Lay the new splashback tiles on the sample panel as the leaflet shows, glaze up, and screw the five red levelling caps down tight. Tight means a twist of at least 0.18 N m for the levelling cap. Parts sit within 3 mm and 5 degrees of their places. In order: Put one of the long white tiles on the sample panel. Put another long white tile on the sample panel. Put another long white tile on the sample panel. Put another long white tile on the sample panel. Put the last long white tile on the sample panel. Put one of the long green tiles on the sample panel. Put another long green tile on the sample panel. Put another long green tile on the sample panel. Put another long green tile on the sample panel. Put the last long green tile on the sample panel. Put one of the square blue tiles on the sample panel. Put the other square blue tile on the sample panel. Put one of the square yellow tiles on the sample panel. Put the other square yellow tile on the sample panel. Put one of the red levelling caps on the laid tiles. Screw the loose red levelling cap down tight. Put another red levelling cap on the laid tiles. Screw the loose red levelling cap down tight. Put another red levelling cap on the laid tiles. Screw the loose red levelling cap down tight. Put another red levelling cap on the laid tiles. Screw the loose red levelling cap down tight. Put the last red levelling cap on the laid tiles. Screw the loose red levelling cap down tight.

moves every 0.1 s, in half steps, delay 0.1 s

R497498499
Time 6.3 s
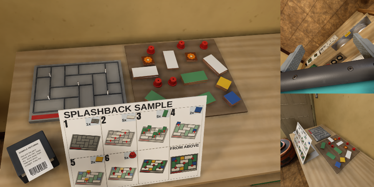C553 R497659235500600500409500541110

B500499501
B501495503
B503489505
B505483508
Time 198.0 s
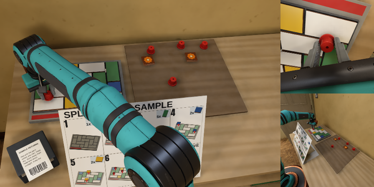C553 R425710399501600500431500427031

R502496499498342501500
R502496499500344500500
R502496500500344500500
R502496500500344500500
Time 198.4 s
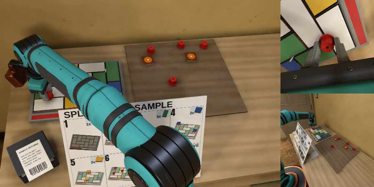C553 R424710399500600500508500400031

R502496498500344500500
R503498499499344502500
R503498499499344502500
R503498500500344500500
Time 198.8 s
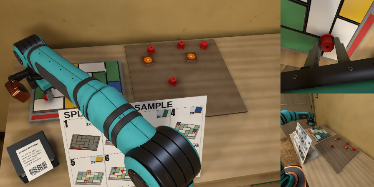C553 R424710399500600500579500439031

R502496499500344500500
R501496497500344500500
R502496498500350500500
R502498498500390500500
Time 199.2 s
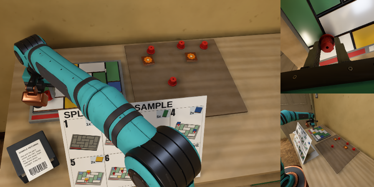C553 R424710399500600500598500518031

R502498499500434500500
hold
R503496499500490500484
hold
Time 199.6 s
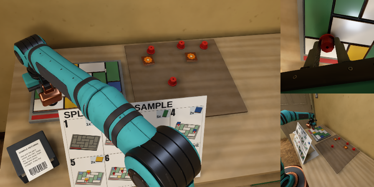C553 R425710399500600500585501553030

hold
hold
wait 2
R503496499500548500500
R503496499500594500500
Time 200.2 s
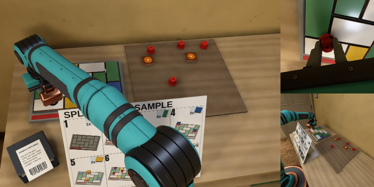C553 R425710399500600500586501551025

R503496499501632498500
R503496499500648500500
R502496498500654500500
R502496500500656500500
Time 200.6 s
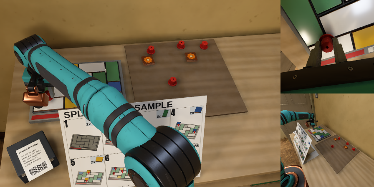C553 R425710399500600500598500480025

R502496500500656500500
R502496499500656500500
R502496499500656500500
R503496500500656500500
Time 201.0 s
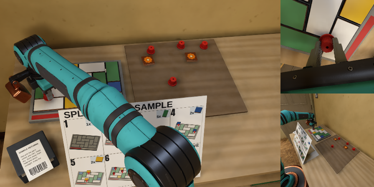C553 R424710399500600500551500414025

R503496499500656500500
R503496499500656500500
R502496498500656500500
R502496498500656500500
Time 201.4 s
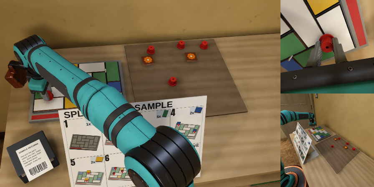C553 R424710399500600500471500404025

R504496499500656500500
R503496498500658500500
R503496497500658500500
R503496500500658500500
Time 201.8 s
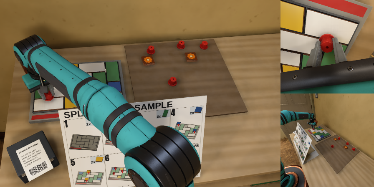C553 R425710399500600500409500458025

R503496499500656500500
R502496498500656500500
R502496498500656500500
R502496498500656500500
